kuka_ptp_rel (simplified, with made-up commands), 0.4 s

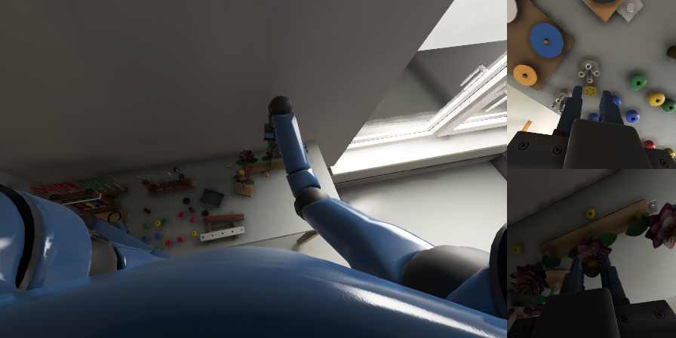R joints -17 29 79 0 -108 17, 580 -59 168, 0 0 -100, 1 -100 0, 26. L joints 68 -7 106 0 -99 -24, 197 502 50, 0 0 -100, 69 -72 0, 27. Torso joints 765. Base. Head 3 62. Camera 95 3 869, 47 2 -88, 5 -100 0

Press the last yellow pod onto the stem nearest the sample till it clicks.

R: PTP_REL {A1 0.64, A2 -1.51, A3 5.98, A4 -0.05, A5 -4.20, A6 -0.65}
L: PTP_REL {A1 0.13, A2 -0.47, A3 0.45, A4 0.00, A5 0.03, A6 7.95}
